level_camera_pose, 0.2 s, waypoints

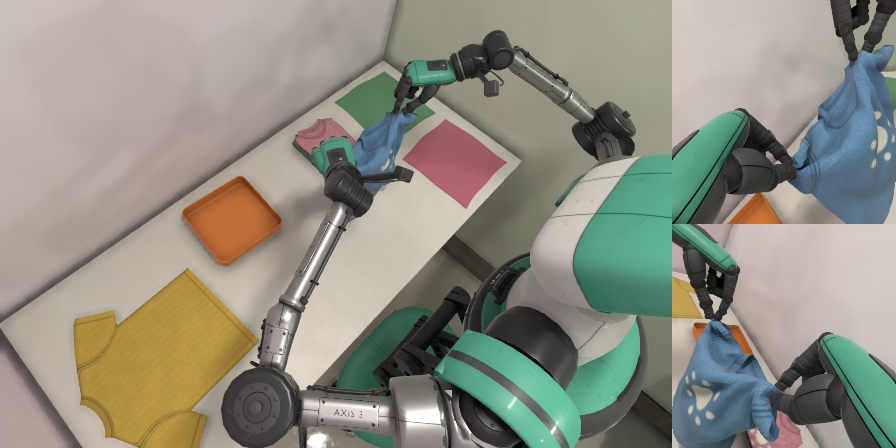R 209 648 636, -32 94 -11, -95 -31 7, 0, tips 15 39 125, 16 55 126, 6 45 63, -10 43 56, -22 42 51. L 79 685 499, 10 94 33, 26 30 -92, 0, tips 15 -44 125, 16 -57 126, 7 -45 63, -10 -43 56, -22 -42 51. Base. Camera 992, 9 88 46, 100 -10 0
R552662409468594489405469507000t500500500i500500500m500500500r500500500l500500500 L520671375510594533526530408000t500500500i500500500m500500500r500500500l500500500 B500500500

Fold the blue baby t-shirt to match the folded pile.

R552661410468594489405469507000t504534483i507467482 L519671375509594533525530408000t504466483i507532483l501500500
